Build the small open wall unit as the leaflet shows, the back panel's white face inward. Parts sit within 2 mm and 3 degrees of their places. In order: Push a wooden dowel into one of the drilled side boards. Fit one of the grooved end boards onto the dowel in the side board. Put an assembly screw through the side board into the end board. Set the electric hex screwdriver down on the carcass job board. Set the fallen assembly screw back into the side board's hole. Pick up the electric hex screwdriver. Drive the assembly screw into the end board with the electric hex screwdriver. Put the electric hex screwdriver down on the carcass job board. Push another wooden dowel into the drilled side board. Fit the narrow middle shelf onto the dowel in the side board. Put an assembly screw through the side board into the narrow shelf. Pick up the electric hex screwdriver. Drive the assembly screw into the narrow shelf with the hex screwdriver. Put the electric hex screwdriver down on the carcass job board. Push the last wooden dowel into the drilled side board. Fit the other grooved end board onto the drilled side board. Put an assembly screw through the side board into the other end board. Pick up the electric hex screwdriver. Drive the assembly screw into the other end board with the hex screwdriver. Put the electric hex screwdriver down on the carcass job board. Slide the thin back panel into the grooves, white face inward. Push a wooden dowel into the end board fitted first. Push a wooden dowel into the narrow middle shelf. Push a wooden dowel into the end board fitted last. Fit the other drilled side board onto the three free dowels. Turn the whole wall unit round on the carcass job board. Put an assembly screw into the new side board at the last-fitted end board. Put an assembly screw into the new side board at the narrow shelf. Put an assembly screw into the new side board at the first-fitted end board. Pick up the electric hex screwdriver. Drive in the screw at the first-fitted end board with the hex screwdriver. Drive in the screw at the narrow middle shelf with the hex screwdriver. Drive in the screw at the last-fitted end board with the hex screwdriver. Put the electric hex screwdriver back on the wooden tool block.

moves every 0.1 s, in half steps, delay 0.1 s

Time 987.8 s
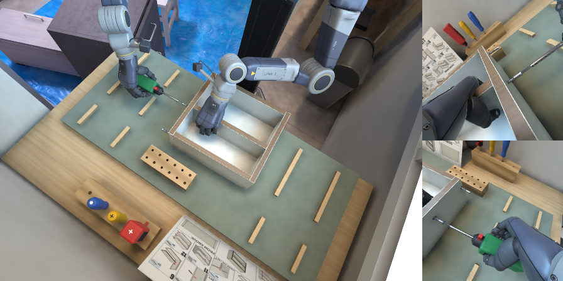C570 R457684365547586519457541419037t514518625i520570626m504570626r488570622l472569609e430615454 L505697336502600503552496585010t515470623i521445625m503445625r487445622l472446610e592663369

hold
Rt505533490m500491497r501494498l501499500
hold
hold
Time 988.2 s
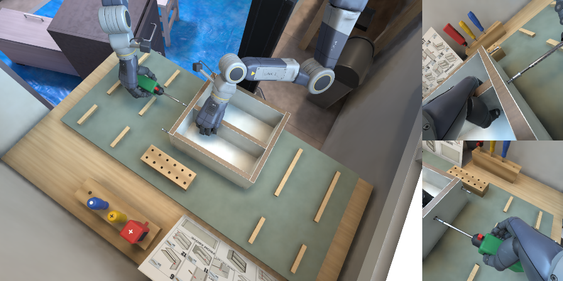C570 R457684365547586519457541419037t514518625i520570626m503570625r488569622l472569609e430615454 L505697336502600503552496585010t515470623i521445625m503445625r487445622l472446610e592663369

hold
R504502497
hold
hold
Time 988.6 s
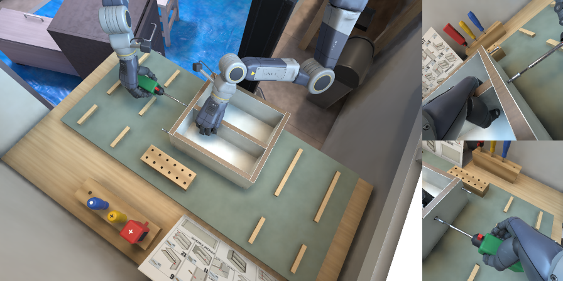C570 R457684365547586519457541419037t514518625i521570626m503570625r488569622l472569609e430615454 L505697336502600503552496585010t515470623i521445625m503445625r487445622l472446610e592663369

R503500499
hold
R504500497
Rt505534490r500495499l500499500
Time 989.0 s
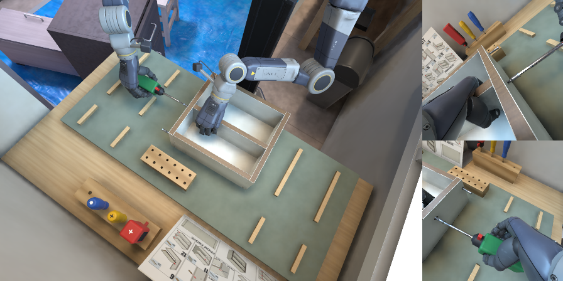C570 R458684365547586519457541419037t514518625i521570626m503570625r488569622l472569609e430615454 L505697336502600503552496585010t515470623i521445625m503445625r487445622l472446610e592663369

Lt504471488r501508496l501503499
hold
hold
R504502497 Ll503504499
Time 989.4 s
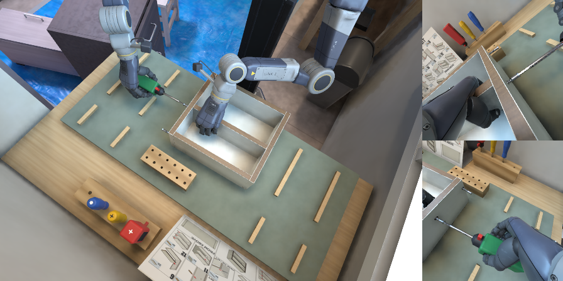C570 R458684365547586519457541419037t514518625i521570626m503570625r487569622l472568609e430615454 L505697336502600503552496585010t515470623i521445625m503445625r487446621l471447610e592663369

hold
hold
R505500498
hold
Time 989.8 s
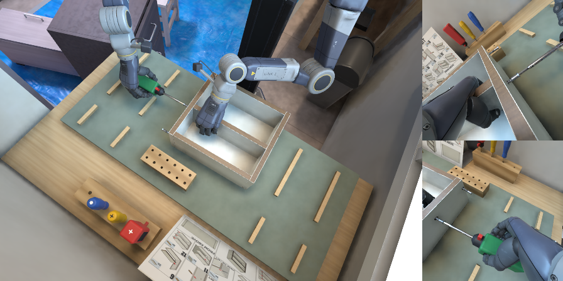C570 R458684365547586519457541419037t514518625i520570626m503570625r487569622l472568609e430615454 L505697336502600503552496585010t515471623i521445625m503445625r487446621l472447610e592663369

hold
hold
hold
Rt507534490l499499500
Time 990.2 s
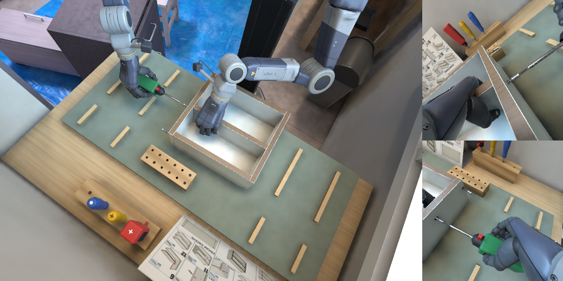C570 R458684365547586519457541419037t514518625i520570626m503570625r487569622l472568609e430615454 L505697336502600503552496585010t515470623i521445625m503445625r487446621l472447610e592663369

R506500497
hold
hold
Rl501498500
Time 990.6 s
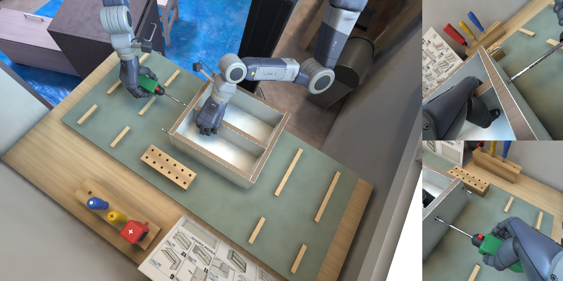C570 R458684365547586519457541419037t514518625i520570626m503570625r487569622l471568609e430615454 L505697336502600503552496585010t515470623i521445625m503445625r487446621l472447610e592663369

R506502497
hold
hold
R506500497
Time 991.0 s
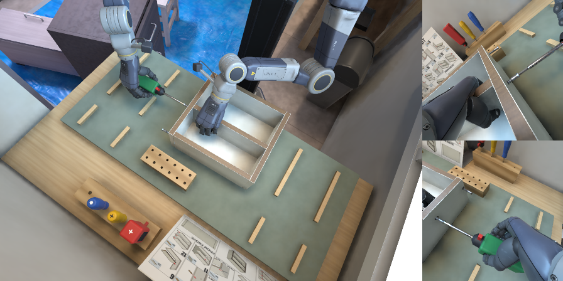C570 R458684365547586519457541419037t514518625i520569626m503570625r487569622l471568609e430615454 L505697336502600503552496585010t515470623i521445625m503445625r487446621l472447610e592663369

hold
hold
hold
hold
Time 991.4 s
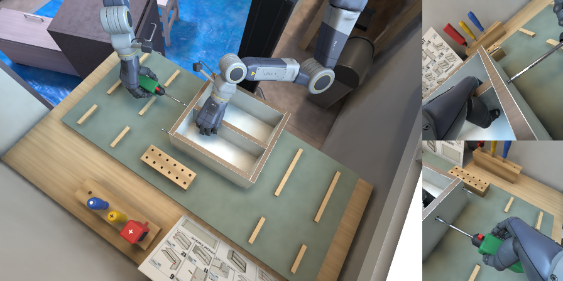C570 R458684365547586519457541419037t514518625i520569626m503570625r487569622l471568609e430615454 L505697336502600503552496585010t515470623i521445625m503445625r487446621l472447610e592663369

hold
hold
hold
hold
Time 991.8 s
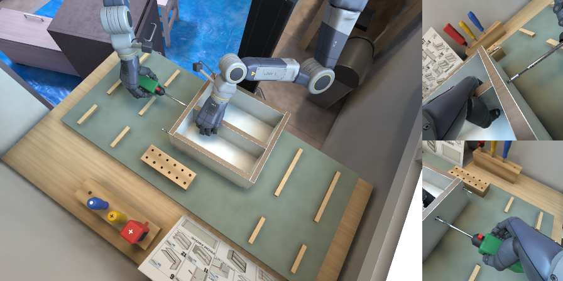C570 R458684364547586519457541419037t515518625i520569626m503570625r487569622l471568609e430615454 L505697336502600503552496585010t515470623i521445625m503445625r487446621l472447610e592663369

Rt508547481i500478493m501488496r501493498
R506500497t509553475i500475491m501486495l500498500
Ri499474491
Rl501497500
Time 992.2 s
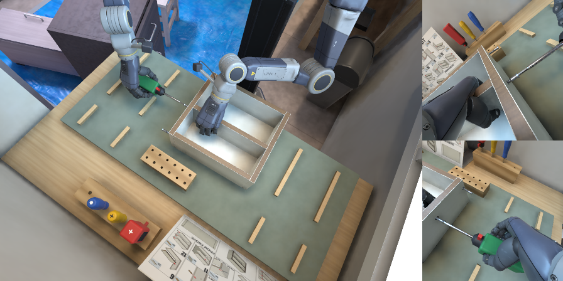C570 R458684364547586519457540419036t515519625i521569626m504570625r488569622l471568609e430615454 L505697336502600503552496585010t515470623i521445625m503445625r487446621l472447610e592663369

hold
R505502496
R505502496
hold
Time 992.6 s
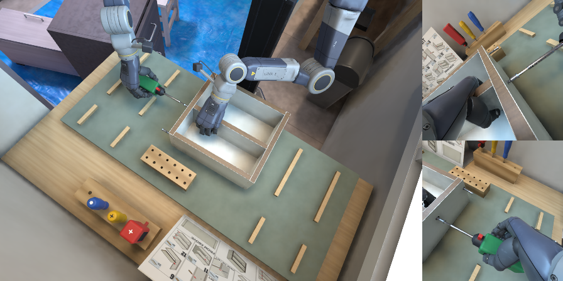C570 R458684364547586519458540419036t514519625i519569625m503570625r488569622l471568609e430615454 L506697336502600503552496585010t515470623i521445625m503445625r487446621l472447610e592663369

R506500497
hold
hold
R505502494
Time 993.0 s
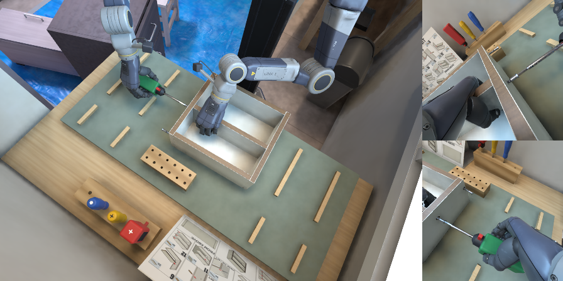C570 R459684364547586519458540419036t514519625i519569625m503570625r488569622l471567609e430615454 L506697336502600503552496585010t515470623i521445625m503445625r487446621l472447610e592663369

hold
Lt505471488r502508496l503504498
R506500497
hold
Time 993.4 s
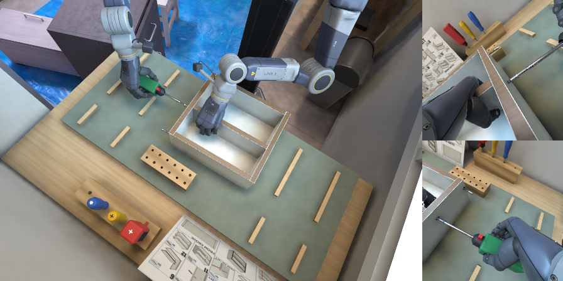C570 R459684364547586519458540419036t514519625i519569625m503570625r488569622l471568609e430615453 L506697336502600503552496585010t515471623i521445625m503445625r488446621l472447609e592663369

hold
hold
R507500495
hold
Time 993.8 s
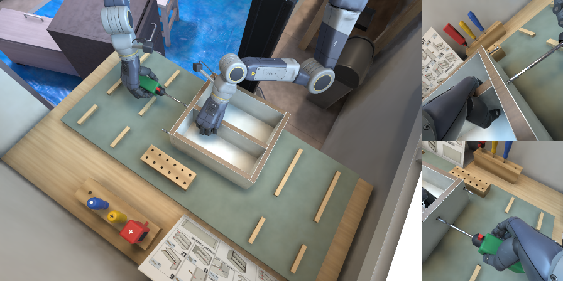C570 R459684364546587519458540419036t514519625i519569625m503570625r488569622l471568609e430615453 L506697336502600503552496585010t515471623i521445625m503445625r488446621l472447609e592663369

hold
hold
hold
R507502495
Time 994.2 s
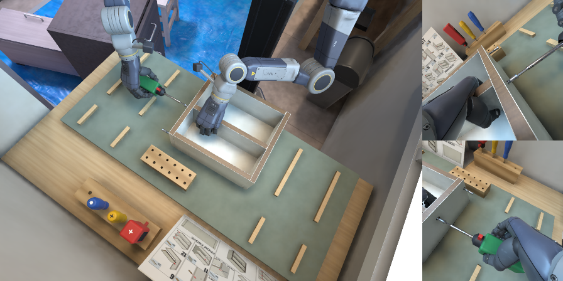C570 R459684364546587519458540419036t514519625i519569625m503570625r488569622l471568609e430615453 L506697336502600503552496585010t515471623i521445625m503445625r488446621l472447609e592663369

hold
hold
hold
hold
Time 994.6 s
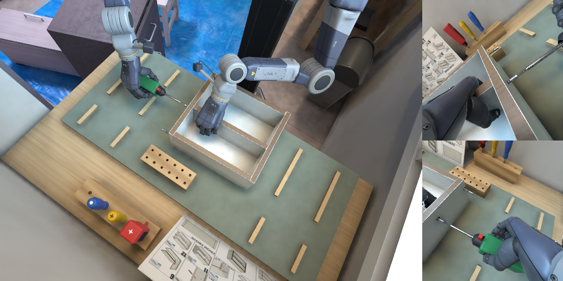C570 R459684364546587519458540419036t514519625i519569625m503570625r488569622l471568609e430615453 L506697336502600503552496585010t515471623i521445625m503445625r488446621l472447609e592663369

hold
R507500495
hold
hold
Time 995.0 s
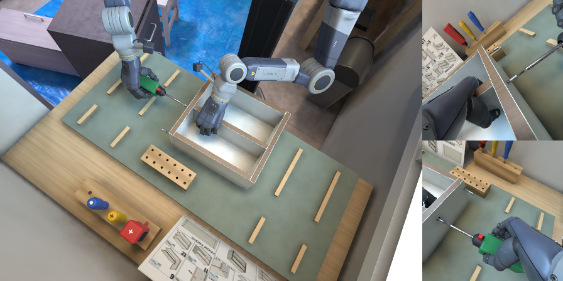C570 R459684364546587519458540419036t514519625i519569625m503570625r488569622l471568609e430615453 L506697336502600503552496585010t515471623i521445625m503445625r488446621l472447609e592663369

hold
Rt511553474
R509502496
hold
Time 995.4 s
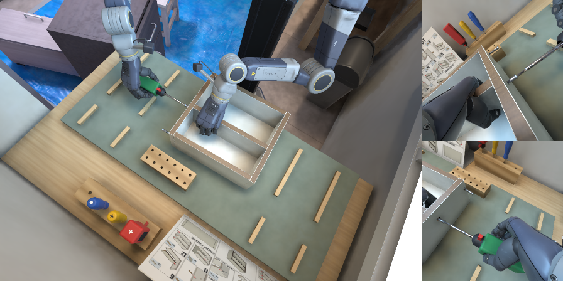C570 R459684364546587519458540419036t514519625i519569625m503570625r488569622l471568609e430615453 L506697336502600503552496585010t515471623i521445625m503445625r488446621l472447609e592663369

hold
R507500495
hold
hold
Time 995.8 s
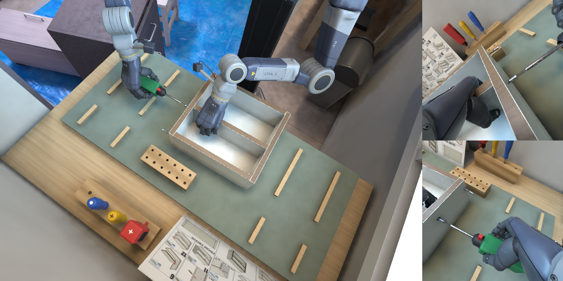C570 R459684364546587519458540419036t514519625i519569625m503570625r488569622l471568609e430615453 L506697336502600503552496585010t515471623i521445625m503445625r488446621l472447609e592663369

hold
R507500495
hold
hold
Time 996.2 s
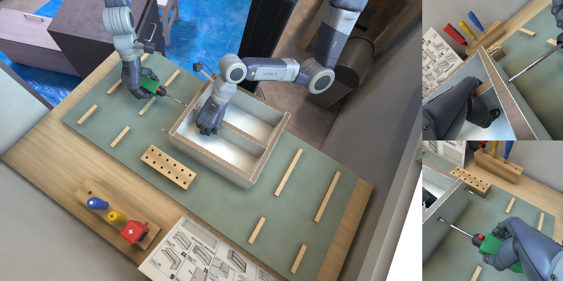C570 R459684364546587519458540419036t515519625i519569625m503570625r488569622l471568609e430615453 L506697336502600503552496585010t515471623i521445625m503445625r488446621l472447609e592663369

hold
R509502496
hold
hold
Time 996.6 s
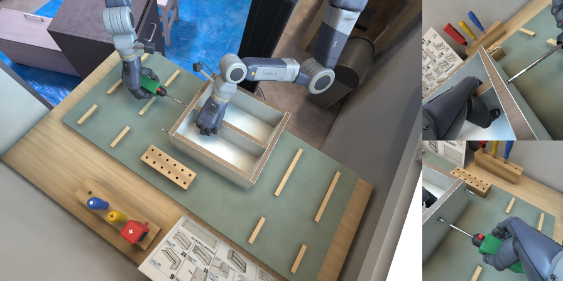C570 R460684364546587519458540419036t515519625i519569625m503570625r488569622l471567609e430615453 L506697336502600503552496585010t515471623i521445625m503445625r488446621l472447609e592663369

R507500495
hold
hold
hold
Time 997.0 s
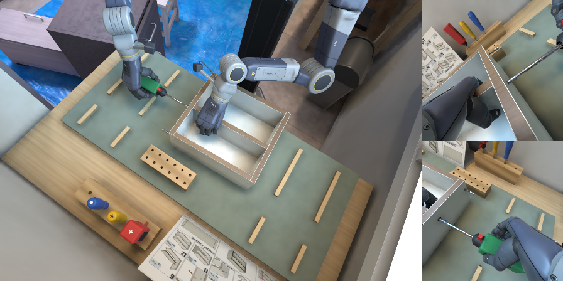C570 R460684364546587518458540419036t515519625i519569625m503570625r488569622l471567609e430615453 L506697336502600503552496585010t515471623i521445625m503445625r488446621l472447609e592663369

R507500495
hold
hold
R507502495 Lt506471488i499516493m501506497l504504498
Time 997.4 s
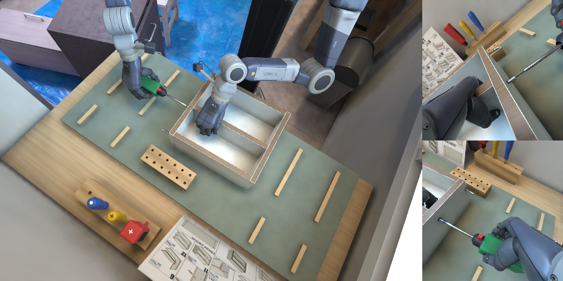C570 R460684364546587518458540419036t515519625i519569625m503570625r488569621l471567609e430615453 L506697336502600503552496585010t515471623i521445625m503445625r488446621l472447609e592663369

hold
hold
hold
R507500495
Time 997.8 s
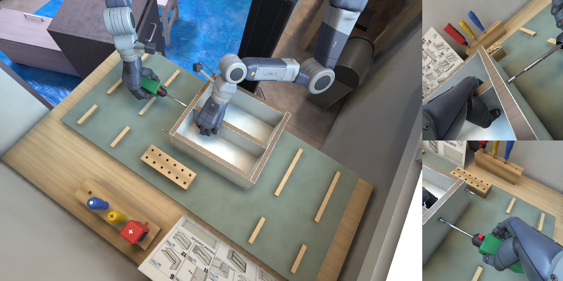C570 R460684363546587518458540419036t514519625i519569625m503569625r488569621l471567609e430615453 L506697336503600503552496585010t516471624i524446625m504445625r488446621l473447609e592663369

hold
hold
hold
hold
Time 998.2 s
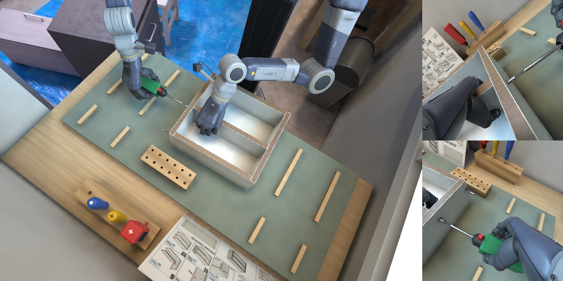C570 R460684363546587518458540419036t514519625i519569625m503569625r488569621l471567609e430615452 L506697336503600503552496585010t516471624i524446625m504445625r488446621l473447609e592663369

hold
hold
hold
hold
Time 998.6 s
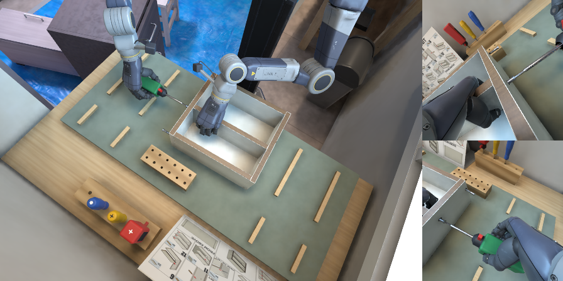C570 R460684363546587518458540419036t515519625i519569625m503569625r488569621l471567609e430615452 L506697336503600503552496586010t516471624i524446625m504445625r488446621l473447609e592663369

R506502497 Li496517492l502503498
hold
Ri501475491m500487496r500494499l500497500
R506500497 Lt505470488i491518492l501502499
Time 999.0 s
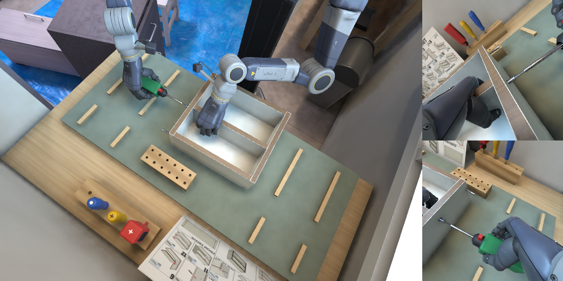C570 R460684363546587518458540419036t515519625i520569625m503569625r487569622l471567609e430615452 L506697336503600502551497586010t517471624i529447625m504445625r488446621l474447608e592663369

hold
hold
hold
hold
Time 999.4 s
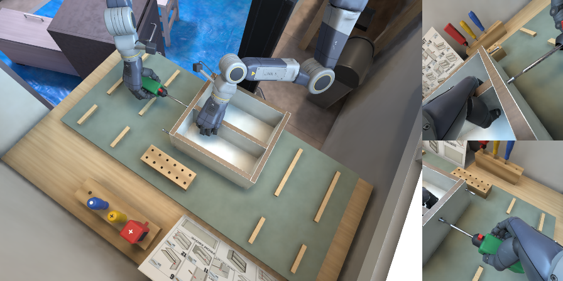C570 R461684363546587518457540419036t515519625i521569625m503569625r487569622l471567610e430615452 L506697336502600503552496586011t516471624i524446626m504445625r488446621l473447608e592663369

R506500497
hold
R507500495
Re497490476
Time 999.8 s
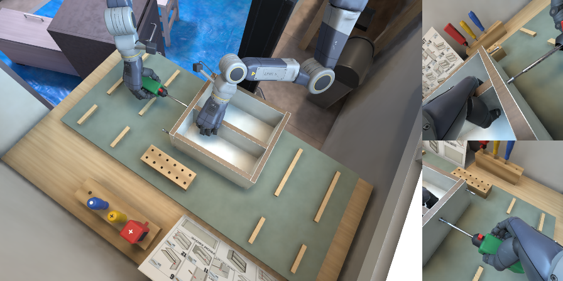C570 R461684363546587518457540419036t515519625i521569625m502569625r487569622l471567610e430615452 L506697336502600503552496586011t516471624i524446626m504445625r488446621l473447608e592663369

hold
hold
hold
hold
